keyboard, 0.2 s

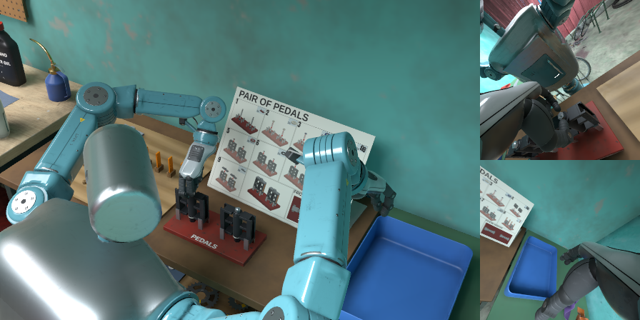R 220 706 756, 0 100 0, 83 0 56, 96, tips 15 -12 123, 21 106 124, 4 106 125. L -112 952 1114, 0 100 1, 35 -1 93, 11, tips 18 -28 107, 18 -65 108, 6 -43 71. Base. Camera 1067, 1 60 80, 100 -1 0

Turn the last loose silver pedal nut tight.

L> d1 w1 q23 x1
